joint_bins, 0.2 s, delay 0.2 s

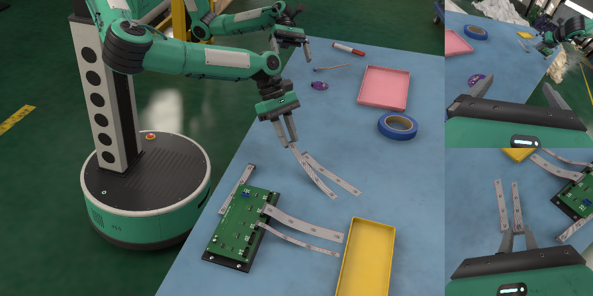R joints 78 50 -101 95 -138 70 94, 696 -369 72, 49 -33 -81, -55 -83 1, 24. L joints 12 10 -12 105 -115 64 -34, 597 52 102, 42 -85 -32, -82 -51 25, 110. Torso joints 662. Camera 886 -1382 841, -28 74 -62, 94 35 0

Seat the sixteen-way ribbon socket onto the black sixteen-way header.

131 146 126 123 138 99 87 0 128 128 128 128 128 128 128 255 129
